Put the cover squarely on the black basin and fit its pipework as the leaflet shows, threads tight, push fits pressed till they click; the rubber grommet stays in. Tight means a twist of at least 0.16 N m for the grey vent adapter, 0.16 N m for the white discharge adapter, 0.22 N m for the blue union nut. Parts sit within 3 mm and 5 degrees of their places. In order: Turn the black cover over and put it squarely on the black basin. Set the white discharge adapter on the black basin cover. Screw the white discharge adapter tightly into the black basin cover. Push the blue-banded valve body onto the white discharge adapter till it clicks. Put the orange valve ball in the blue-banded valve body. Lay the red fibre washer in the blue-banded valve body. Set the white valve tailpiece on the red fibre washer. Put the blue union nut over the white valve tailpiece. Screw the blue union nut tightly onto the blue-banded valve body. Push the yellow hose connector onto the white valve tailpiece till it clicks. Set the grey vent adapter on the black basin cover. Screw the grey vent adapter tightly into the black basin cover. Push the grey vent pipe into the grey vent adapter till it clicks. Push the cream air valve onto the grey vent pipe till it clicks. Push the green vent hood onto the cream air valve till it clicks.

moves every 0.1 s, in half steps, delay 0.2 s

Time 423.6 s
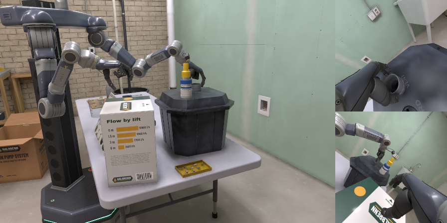C516 R448543516538591518582458538067t515506625i524588625m507587625r490540566l479539559e366568515 L537563595499600500402500479052t515486625i524419625m506419625r490459561l479460555e455540633

L497498499500604500500
L497498499499586498500t500498500i500501500m500502500
L497498499497546499500t500499500i500501500m500501500
L497498499500496500500t500501500i500499500m500499500
L497498499500446500500t500503500i500497500m500497500
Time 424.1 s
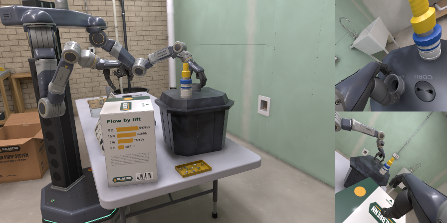C516 R448543516538591518582458538067t515506625i524588625m507587625r490540566l479539559e366568515 L537563595500600500422500562052t516486625i524419625m506419625r490459561l479460555e453540645

L497498499500412500500t500503500i500496500m500497500
L497498499500396500500i500498500e503506467
L499498498502392499500t500502500r500500502l500500501
L500498500502392499500l500501503
L500498500502406499500t500494500i500506500m500506500r500501505l500501505
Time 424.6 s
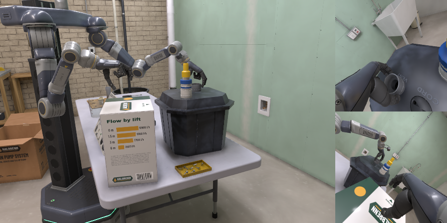C516 R448543516538591517582458538067t515506625i524588625m507587625r490540566l479539559e366568515 L537563595499600499400499501059t515489625i524415625m506416625r490459561l479460555e452542641

L498496501502446499500t500498500i500504500m500505500
Lt500495500i500502500m500502500r500500501l500500501
Lr500500498l500500498
L498498501500506500500t500495500i500502500m500501500r500500497
L498498501500528500500m500502500r500500497l501500497
